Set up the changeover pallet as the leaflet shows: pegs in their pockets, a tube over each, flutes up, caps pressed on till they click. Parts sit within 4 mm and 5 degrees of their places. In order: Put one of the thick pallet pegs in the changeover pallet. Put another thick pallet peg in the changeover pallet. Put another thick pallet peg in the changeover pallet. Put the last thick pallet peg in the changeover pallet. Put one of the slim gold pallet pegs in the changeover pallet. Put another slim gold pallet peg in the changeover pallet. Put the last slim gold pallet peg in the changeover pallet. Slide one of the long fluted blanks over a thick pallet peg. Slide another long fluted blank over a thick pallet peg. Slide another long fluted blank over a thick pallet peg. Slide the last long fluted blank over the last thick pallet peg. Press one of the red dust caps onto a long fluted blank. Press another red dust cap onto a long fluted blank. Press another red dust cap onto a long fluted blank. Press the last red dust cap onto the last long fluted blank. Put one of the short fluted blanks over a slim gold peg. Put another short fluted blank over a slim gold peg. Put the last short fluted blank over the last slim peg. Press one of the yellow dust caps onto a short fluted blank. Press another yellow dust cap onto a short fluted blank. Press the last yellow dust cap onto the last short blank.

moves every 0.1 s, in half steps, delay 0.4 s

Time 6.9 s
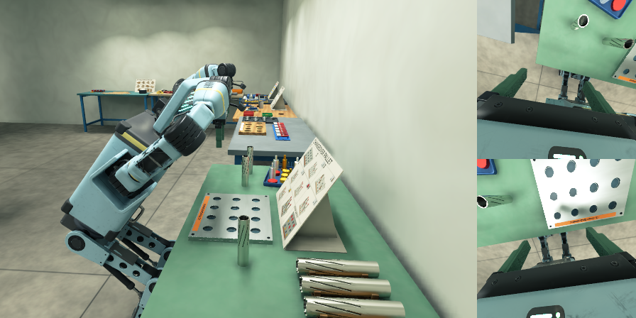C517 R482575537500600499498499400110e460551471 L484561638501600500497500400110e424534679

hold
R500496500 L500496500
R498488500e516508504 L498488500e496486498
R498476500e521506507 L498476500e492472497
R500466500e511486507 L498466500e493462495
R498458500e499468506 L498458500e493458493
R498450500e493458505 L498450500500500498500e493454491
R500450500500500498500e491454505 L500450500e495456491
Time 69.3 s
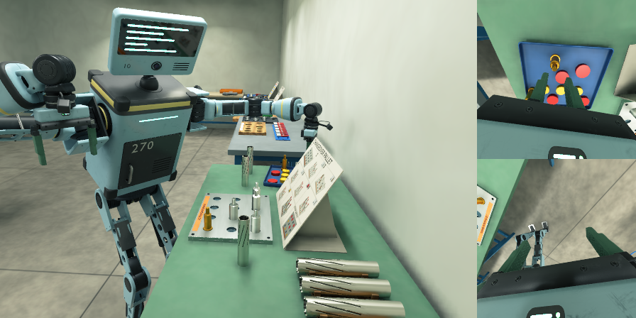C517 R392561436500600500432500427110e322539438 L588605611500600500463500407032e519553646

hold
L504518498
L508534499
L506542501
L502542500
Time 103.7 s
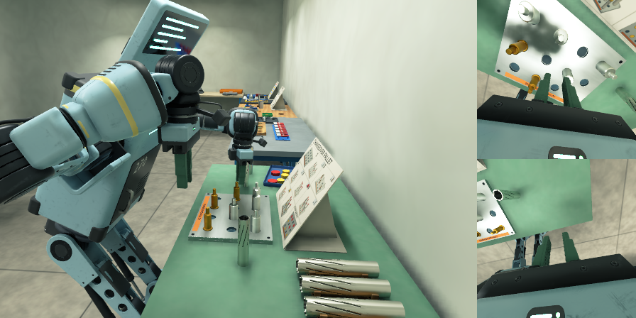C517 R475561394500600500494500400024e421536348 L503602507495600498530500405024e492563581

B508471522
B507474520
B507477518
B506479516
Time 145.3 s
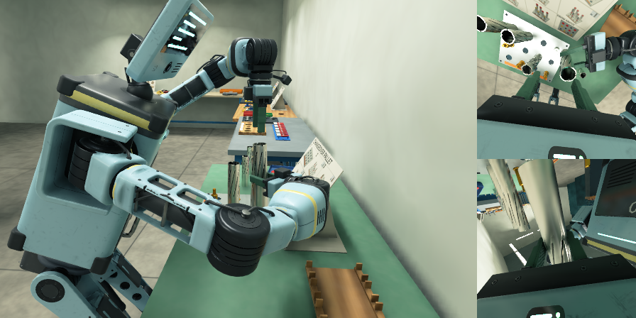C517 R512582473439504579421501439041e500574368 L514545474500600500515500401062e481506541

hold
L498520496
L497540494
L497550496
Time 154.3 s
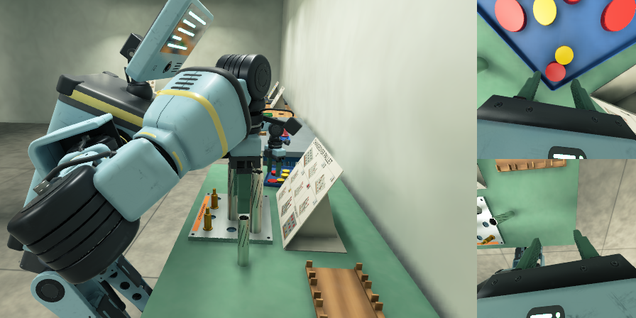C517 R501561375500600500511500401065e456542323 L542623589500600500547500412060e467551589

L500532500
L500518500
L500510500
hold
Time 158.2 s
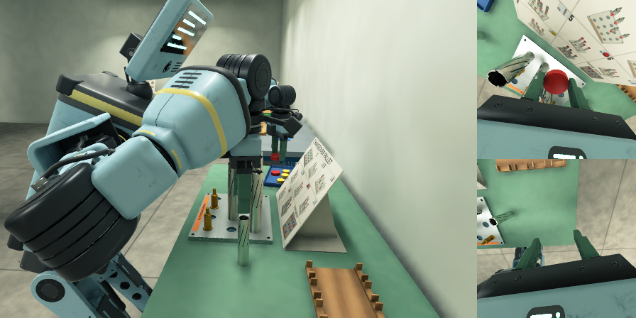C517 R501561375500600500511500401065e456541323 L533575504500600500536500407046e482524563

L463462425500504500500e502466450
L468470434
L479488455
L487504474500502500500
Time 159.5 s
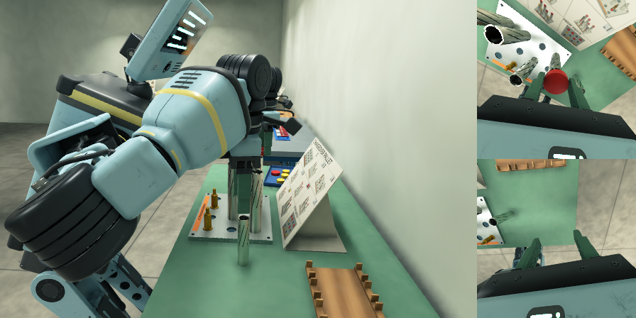C517 R501561375500600500511500401065e456541323 L519564476500600500531500405046e486516545

L496534500495500511500
L498522500497498506500e502508502
L498514500
L496508498
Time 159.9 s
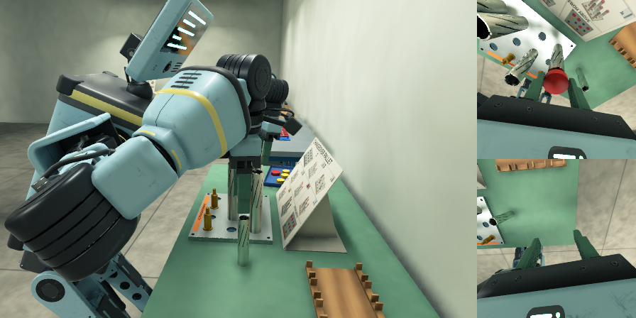C517 R501561375500600500511500401065e456541323 L517575475481598493532499405046e489525546

L492504497500500498500
L494504499503502490500
L498504500506502481500
L500506500509500475500
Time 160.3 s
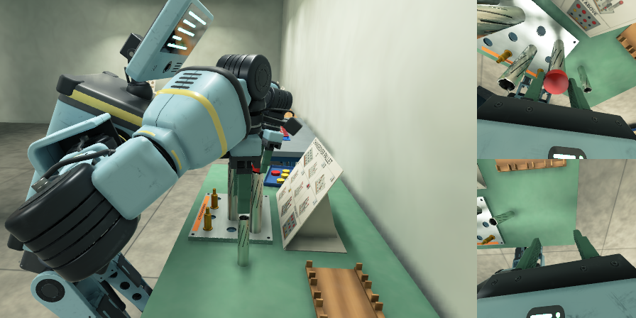C517 R501561375500600500511500401065e456541323 L516579475479597491532499405046e489526546

L500508500509500473500
L500510500504500482500
L502512502
L502514502500500500500
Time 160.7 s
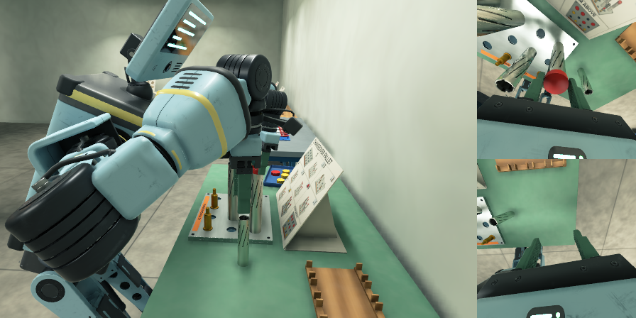C517 R501561375500600500511500401065e456541323 L515580475489599495532499405046e488523547

L500514500
L500520500
L500524500
L500524500
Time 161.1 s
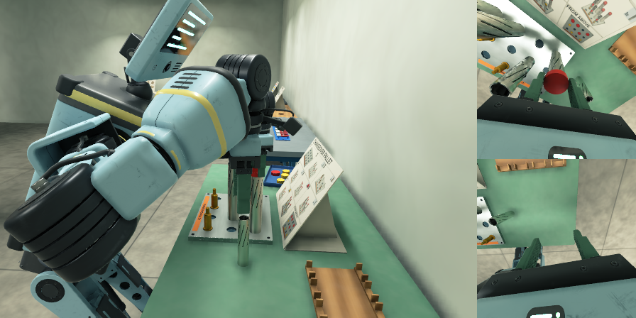C517 R501561375500600500511500401065e456541323 L516581475500600498532498405046e488522547

hold
hold
L502500500
hold
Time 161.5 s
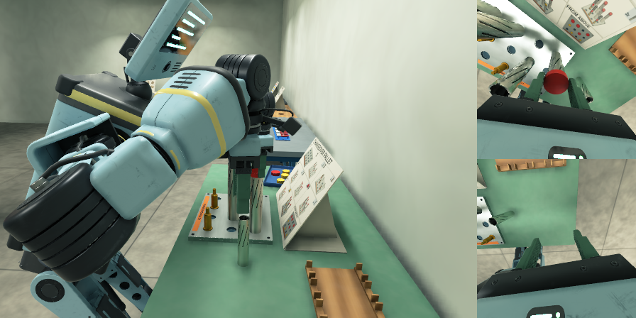C517 R501561375500600500511500401065e456541323 L516582475500600498532498405046e488522547

hold
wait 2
L502502498498500498513
hold
L500500500
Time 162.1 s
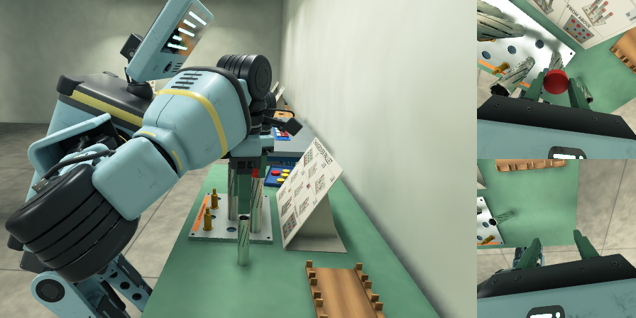C517 R501561375500600500511500401065e456541323 L516582475499600499532499405046e488522547

L500500502500500500500
L500496500
L498488500
L498474500
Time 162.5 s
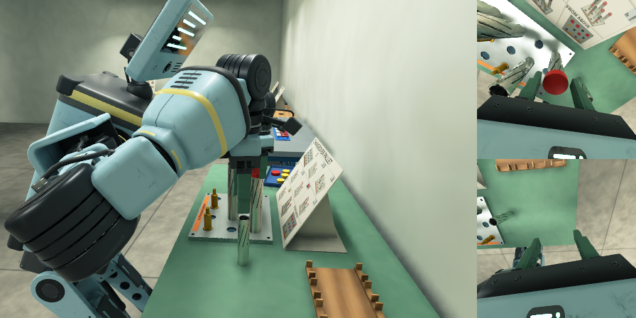C517 R501561375500600500511500401065e456541323 L516582475500600498532498405059e488523547

L498456500
L500446500
L500458500
L500478500
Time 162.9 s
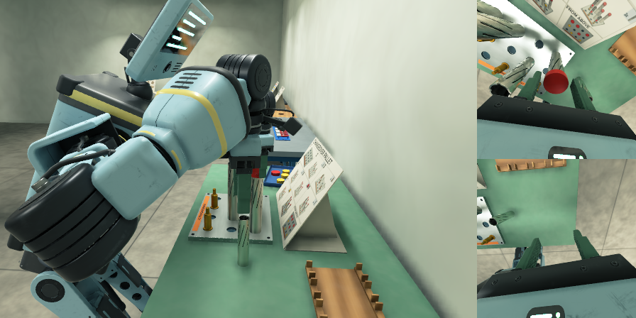C517 R501561375500600500511500401065e456541323 L516579475500600498532498405059e487521547

L502490500
hold
hold
hold
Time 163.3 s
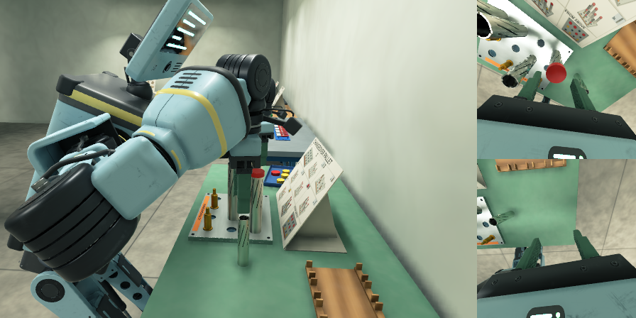C517 R501561375500600500511500401065e456541323 L516570475500600498531498405059e486518547

B499501498
B498505494
B496510488
B494515482
L498500504 B493519477
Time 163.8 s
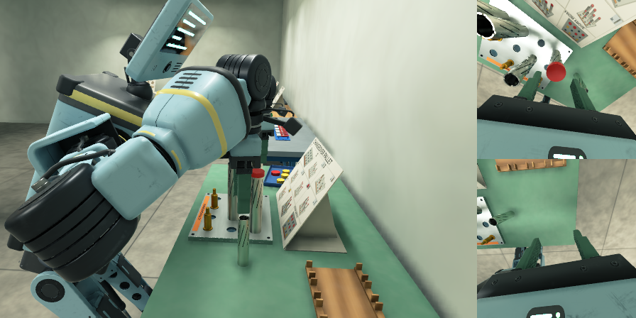C517 R501561375500600500511500401065e456541323 L516570475500600498531498405059e486518547

B491523472
B490527468
B489530464
B488533460
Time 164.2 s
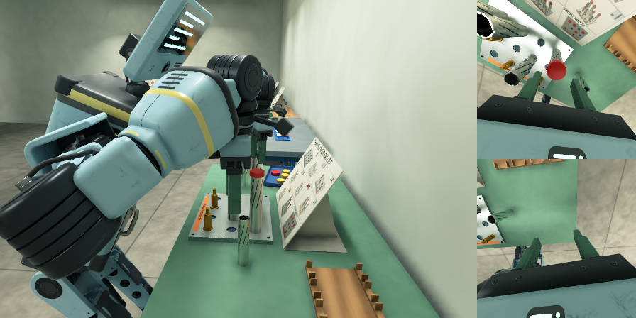C517 R493561376500600500506501400065e445541326 L513570475500600498526498404059e487518548

B487534458
B487536456
B487537456
B486537456
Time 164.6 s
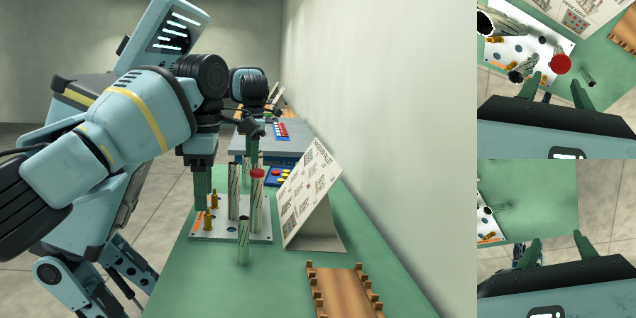C517 R479561379500600501496501400065e424541335 L509570475500600498517498401059e490518551

B486536456
B487535457
B488533460
B489530463
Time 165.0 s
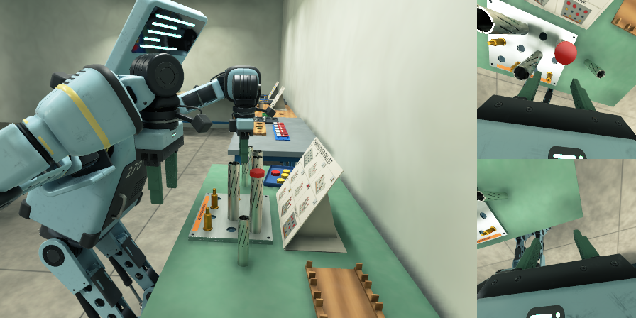C517 R460561385500600501483501401065e399541350 L502570477500600498504498400059e494518554

B490527467
B491524471
B492520476
B494515481
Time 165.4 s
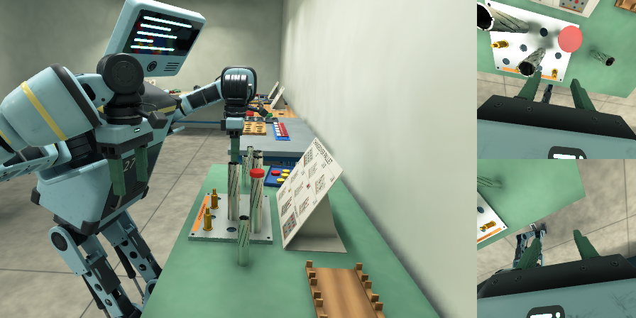C517 R441561395500600500469500405065e379541365 L496570479499600498489498401059e499518557

B496511486
B498506492
hold
hold
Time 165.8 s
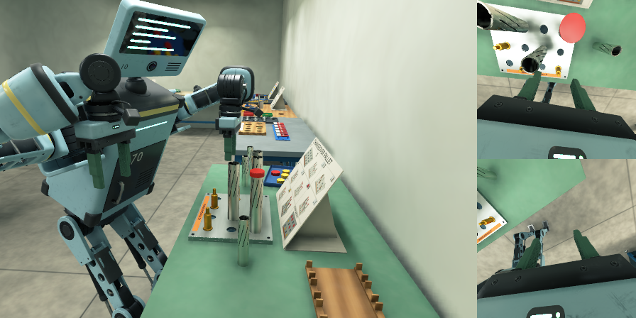C517 R431561401500600500462500408065e367541376 L493570481499600498482498402059e501518558

L512486514
L526476533
L543484558
L558502574
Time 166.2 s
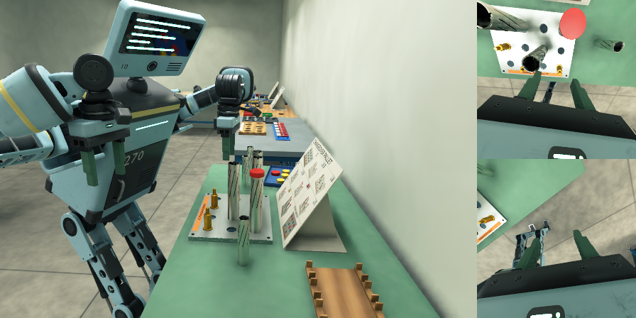C517 R430561401500600501460500408065e365541378 L492570481499600498480498402059e502518558

L565510580e513516578
L563512578e507514575
L561510578e503514575
L563512580502500500500
